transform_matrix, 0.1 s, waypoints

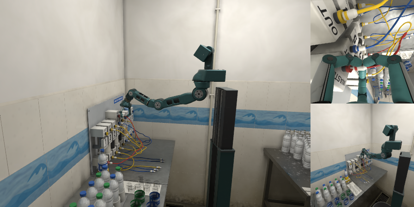R 685 -267 384, 22 21 -95, -59 81 5, 10, tips 0 -10 134, 9 5 134, -17 10 138. Base. Camera 489 1416 849, -5 -98 -20, -100 5 1
matrix: -0.781 -0.587 0.215 0.685 -0.549 0.808 0.212 -0.267 -0.298 0.047 -0.953 0.384; gripper: 0.010; thumb: 0.000 -0.010 0.134; index: 0.009 0.005 0.134; middle: -0.017 0.010 0.138
base: 0.000 0.000 0.000

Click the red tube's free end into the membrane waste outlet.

matrix: -0.778 -0.589 0.219 0.693 -0.552 0.807 0.209 -0.268 -0.300 0.041 -0.953 0.385; gripper: 0.000; thumb: 0.000 0.003 0.124; index: -0.010 -0.006 0.117; middle: 0.011 -0.006 0.115
base: 0.000 0.000 0.001
